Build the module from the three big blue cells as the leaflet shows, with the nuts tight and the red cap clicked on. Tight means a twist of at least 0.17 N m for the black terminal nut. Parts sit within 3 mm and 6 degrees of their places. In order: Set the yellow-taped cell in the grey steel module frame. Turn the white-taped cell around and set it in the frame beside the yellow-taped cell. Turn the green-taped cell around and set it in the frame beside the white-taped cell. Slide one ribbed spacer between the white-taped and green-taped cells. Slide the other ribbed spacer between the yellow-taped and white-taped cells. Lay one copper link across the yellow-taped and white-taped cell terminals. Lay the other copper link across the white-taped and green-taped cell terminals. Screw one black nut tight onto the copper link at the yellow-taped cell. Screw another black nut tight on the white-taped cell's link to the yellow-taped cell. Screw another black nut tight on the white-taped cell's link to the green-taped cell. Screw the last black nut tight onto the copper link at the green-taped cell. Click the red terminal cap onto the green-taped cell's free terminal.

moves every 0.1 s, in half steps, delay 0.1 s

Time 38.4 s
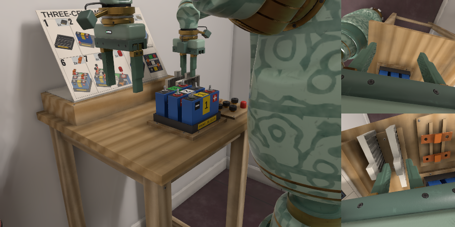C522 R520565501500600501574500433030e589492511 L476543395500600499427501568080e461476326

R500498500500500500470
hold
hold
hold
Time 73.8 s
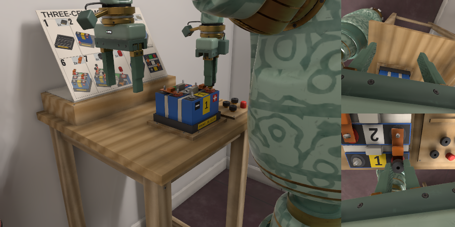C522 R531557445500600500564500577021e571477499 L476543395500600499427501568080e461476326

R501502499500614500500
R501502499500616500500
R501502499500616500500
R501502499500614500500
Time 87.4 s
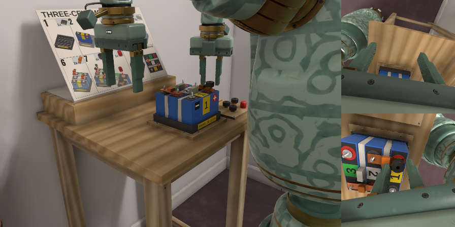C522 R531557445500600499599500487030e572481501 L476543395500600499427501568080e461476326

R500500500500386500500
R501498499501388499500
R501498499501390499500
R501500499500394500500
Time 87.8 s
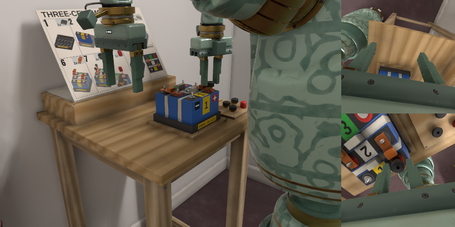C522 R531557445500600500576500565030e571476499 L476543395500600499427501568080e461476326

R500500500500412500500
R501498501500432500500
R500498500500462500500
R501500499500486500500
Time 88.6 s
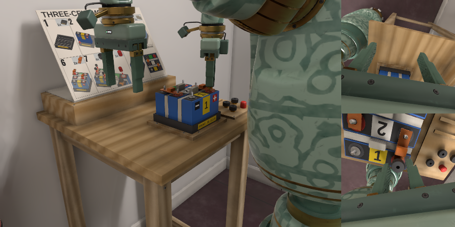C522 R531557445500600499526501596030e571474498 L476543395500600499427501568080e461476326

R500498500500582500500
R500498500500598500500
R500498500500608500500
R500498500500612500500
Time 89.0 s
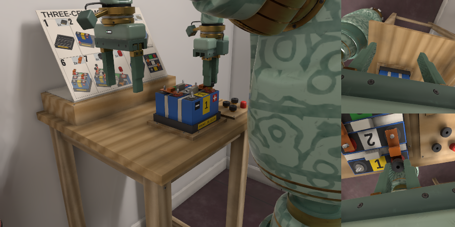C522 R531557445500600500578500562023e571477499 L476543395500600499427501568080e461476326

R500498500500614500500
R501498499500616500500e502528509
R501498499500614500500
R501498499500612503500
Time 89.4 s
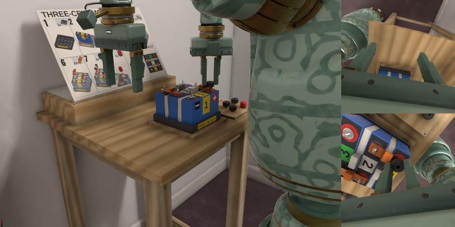C522 R531557445501600500599499483023e572482501 L476543395500600500427500568080e461476326

R501498499500612503500
R501498499500612500500
R500498500500616500500
R501498499500614500500
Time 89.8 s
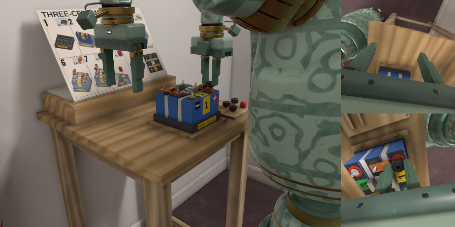C522 R531557445500600500554500416023e572488502 L476543395500600499427501568080e461476326

R501498499499612501500
R501498499499614501500
R501498499500614500500
R501498499500612500500
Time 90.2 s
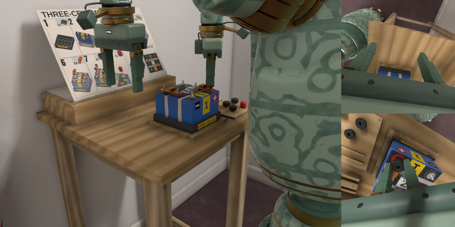C522 R531557445500600500473500404023e573494503 L476543395500600499427501568080e461476326

R501498499499612501500
R500498497499614501500
R500498497497612500500e501544499
R500498497497606500500
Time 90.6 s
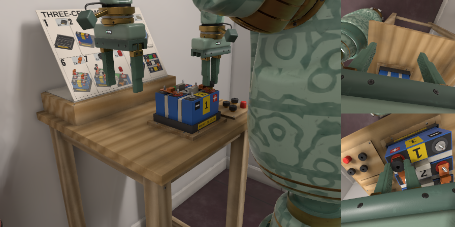C522 R531557445500600500411500455023e573502503 L476543395500600499427501568080e461476326

R501498499500588500500
R500498497500564500510
R500498497500514500507
R501498499500462500500
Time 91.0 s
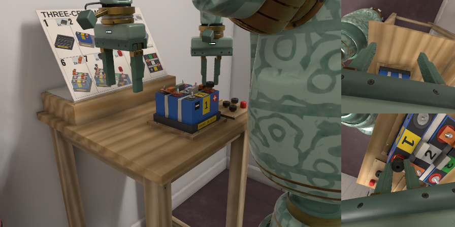C522 R531557445500600500400500510033e573506503 L476543395500600499427500568080e461476326

R503500500500422500500
R500500500500400500500
R500498500500392500500
R501498499500388500500
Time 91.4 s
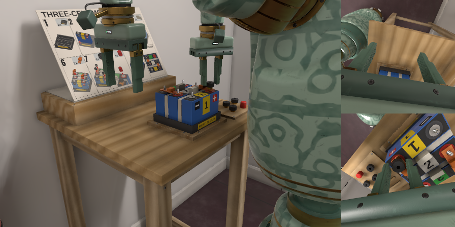C522 R531557445500600500412500453030e573500503 L476543395500600499427501568080e461476326

R503500500500386500500
R501500501500386500500
R500498500500386500500
R500498500500386500500
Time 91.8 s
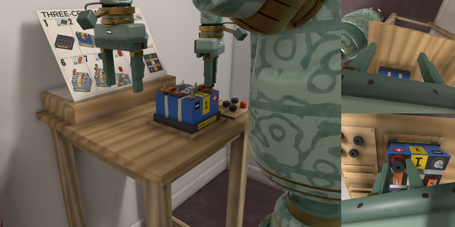C522 R531557445500600500477500403030e572492503 L476543395500600499427501568080e461476326

R501498499500388500500
R501498499500386500500
R501500499500386500500
R500500500500386500500
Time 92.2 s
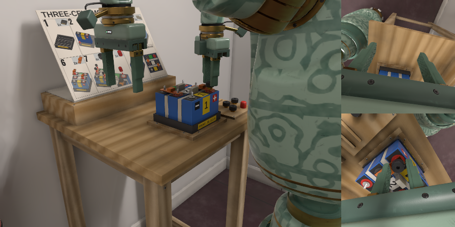C522 R531557445500600499556499417030e572486502 L476543395500600499427501568080e461476326

R501498501500386500500
R501498501500388500500
R501498499500388500500
R500498500500386500500
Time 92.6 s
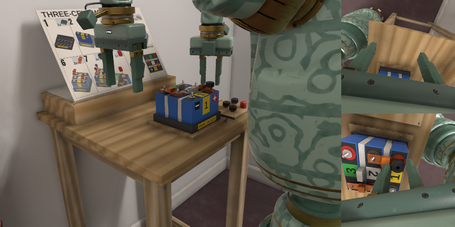C522 R531557445500600499599500487030e572480501 L476543395500600499427501568080e461476326

R500500500500386500500
R500500500500386500500
R501498499501390499500
R501498499501396499500
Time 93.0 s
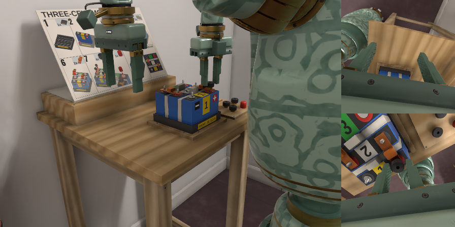C522 R531557445500600499576501564030e571476499 L476543395500600499427501568080e461476326

R500500500500410500500
R501500501500434500470
R501498501500486500500
R501498499500538500500
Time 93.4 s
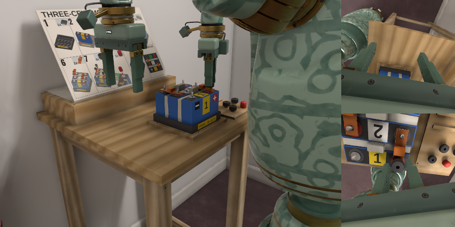C522 R531557445500600500530501595023e571474498 L476543395500600499427501568080e461476326

R501498499500578500500
R501498499500600500500
R500498500500608500500
R500498500499612501500
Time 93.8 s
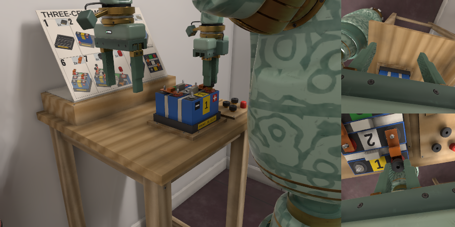C522 R531557445500600500578500562023e571477499 L476543395500600499427501568080e461476326

R501498499499612501500
R501498499500614500500
R501498499500614500500e501528507
R501498499500612500500
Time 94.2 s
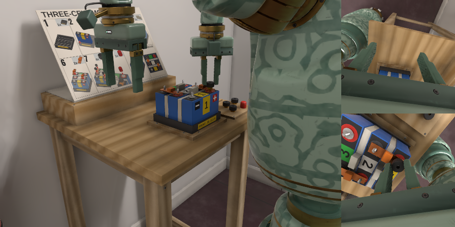C522 R531557445500600500599499484023e572482501 L476543395500600499427501568080e461476326

R501498499500614500500
R501498499500614500500
R501498499499616501500
R501498499499614501500
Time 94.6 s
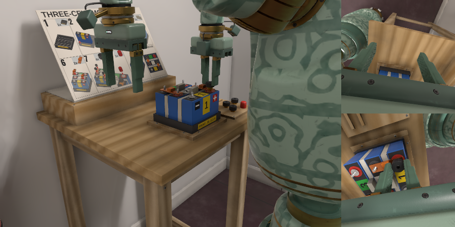C522 R531557445501600500554499416023e572488502 L476543395500600499427501568080e461476326

R501498499500614500500
R501498499500614500500
R501498499500614500500
R501498499500612500500
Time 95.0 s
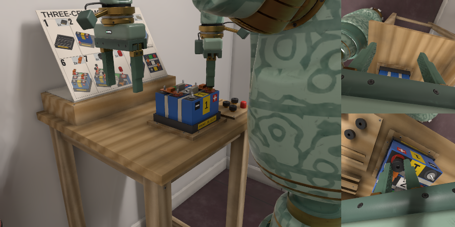C522 R531557445500600500473500404023e573494503 L476543395500600499427501568080e461476326

R501498499500614500500e501540501
R500498497499614501500
R500498497499612501500
R500498497499608501500
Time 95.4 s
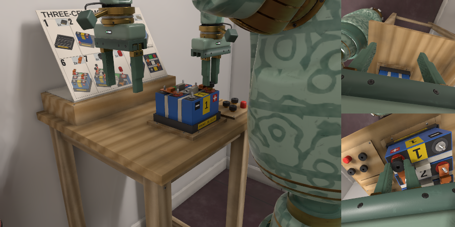C522 R531557445500600500411500455023e573502503 L476543395500600499427501568080e461476326

R500498497499588501500
R500498497497568500500
R500498497499540499500
hold
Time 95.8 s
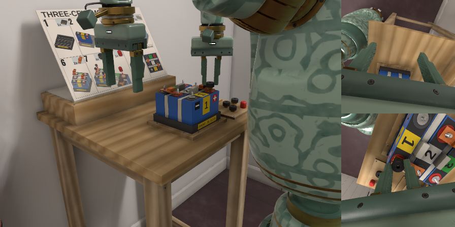C522 R531557445500600499401500513023e573507503 L476543395500600499427501568080e461476326

hold
hold
R501498499500476500510
R501498499500448500507
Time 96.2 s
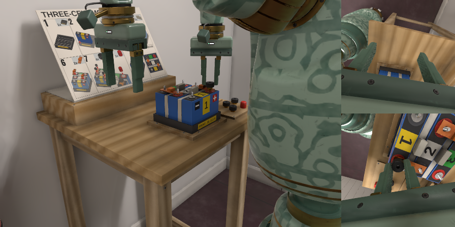C522 R531557445500600500401500514023e573506503 L476543395500600499427501568080e461476326

R501498499500424500500
R500500500500408500500
R501500501500400500500
R500498500500398500500
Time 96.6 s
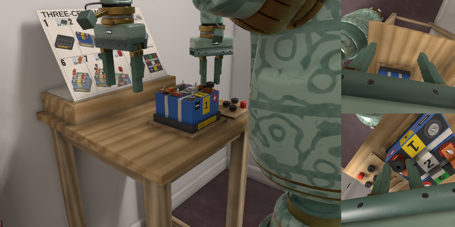C522 R531557445500600500410500457030e573500503 L476543395500600499427501568080e461476326

R501498499500396500500
R501498499500394500500
R501498499500396500500
R500498500500396500500
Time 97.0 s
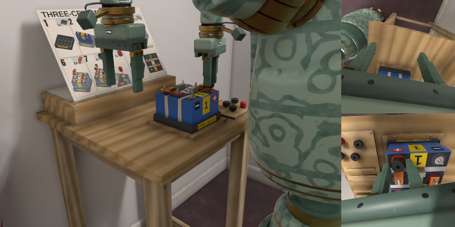C522 R531557445500600499465500406030e572493503 L476543395500600499427501568080e461476326

R500500500500396500500
R501500501500394500500
R503498500500396500500
R501498499500394500500
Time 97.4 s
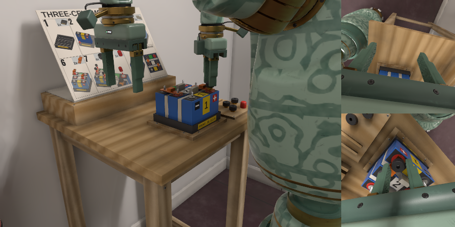C522 R531557445500600500540500408030e572487502 L476543395500600499427501568080e461476326

R500500500500396500500
R500500500500396500500
R500498500500396500500
R501498499500396500500
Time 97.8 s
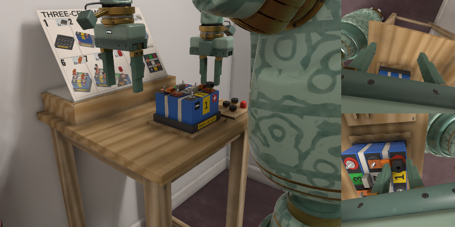C522 R531557445500600500593500463030e572482501 L476543395500600499427501568080e461476326

R500498500500398500500
R500500500500402500500
R500498500500416500500
R503498500500444500470
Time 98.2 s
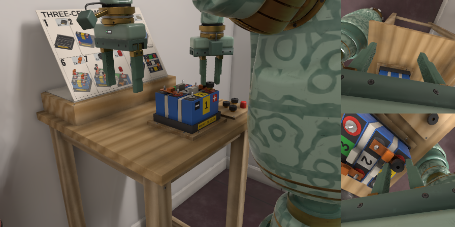C522 R531557445500600499594500534030e571477500 L476543395500600499427501568080e461476326

R503500500500506500500
R501500499500566500500
R501500499499594499500
R501500499500602500500
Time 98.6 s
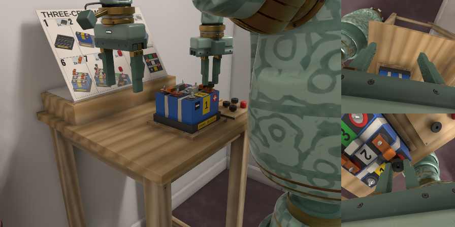C522 R531557445500600500598500520021e572479500 L476543395500600499427501568080e461476326

R501500499500602500500
R501500499500598500500
R501500499500600500500
R501500499499600501500
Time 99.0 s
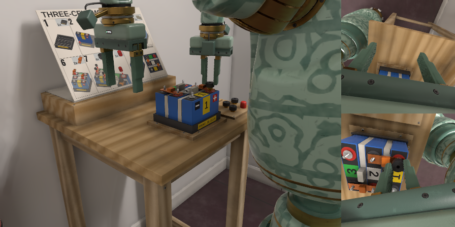C522 R531557445500600500586500449021e572483501 L476543395500600499427501568080e461476326

R501500499499600501500
R500500500500596500500e501534507
R500500500500582500500
R501500499500566500500
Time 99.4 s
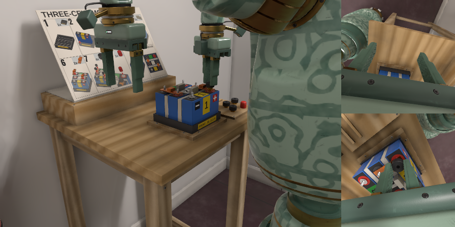C522 R531557445500600500531500405021e572490503 L476543395500600499427501568080e461477325

R501500499500550500500
R501500499499542501500
R501500499499538501500
R501500499500536500500
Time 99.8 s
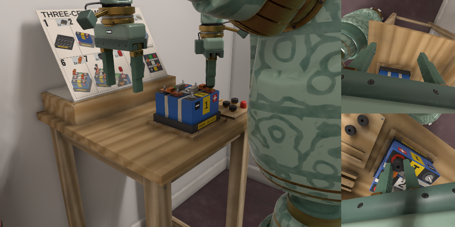C522 R531557445500600500495500400021e572492503 L476543395500600499427501568080e461477325

R501500499500538500500
R501500499500538500500
R500500500499538499500
R500500500499538499500
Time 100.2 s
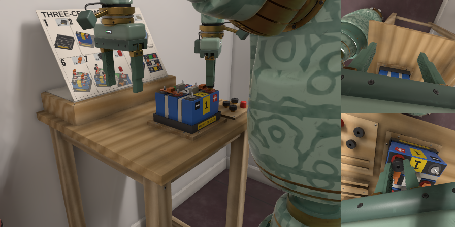C522 R531557445500600500468500405021e572494503 L476543395500600499427501568080e461477326

R501500499500538500500
R500500497500536500500
R499500499500536500500
R500500500499538501500
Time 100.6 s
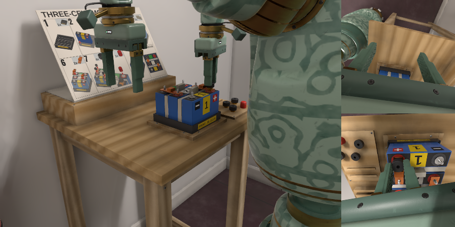C522 R531557445501600500443500418021e572497503 L476543395500600499427501568080e461477326

R501500499499536501500
R501500499500536500500
R499498499500538500500
R499498499500538500500
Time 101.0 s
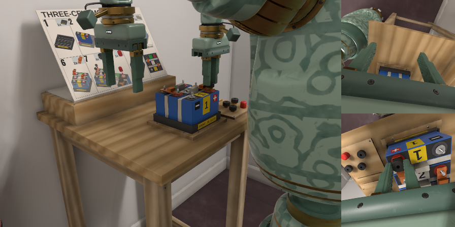C522 R531557445500600499423500437021e573499504 L476543395500600499427501568080e461477326

R499498499500538500500
R501498499500538500500
R501498499500538500500
R501498499500536500500
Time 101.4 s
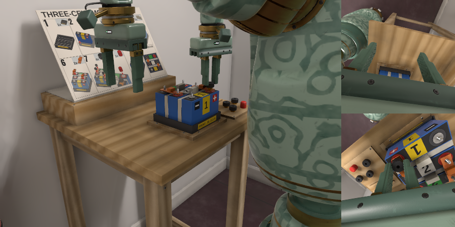C522 R531557445500600500408500460021e573501503 L476543395500600499427501568080e461477325

R501498499500494500500
hold
hold
hold
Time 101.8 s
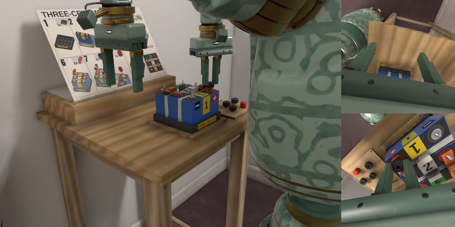C522 R531557445501600500408500462021e573501503 L476543395500600499427500568080e461477326

hold
R500500500500510500500
R500500500500520500500
R500498500500518500500
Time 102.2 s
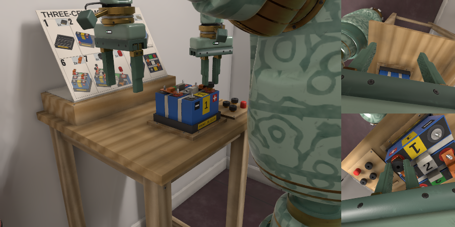C522 R531557445501600500406500467021e573502503 L476543395500600499427500568080e461476325

hold
hold
R501498499500502500510
R501498499500502500508
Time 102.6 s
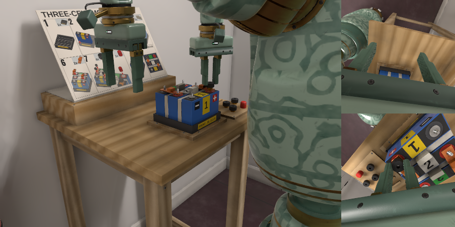C522 R531557445501600500405500470031e573502503 L476543395500600499427501568080e461477325

hold
R500500500
R500498500
R503480500500496500500
R507464502500486500500
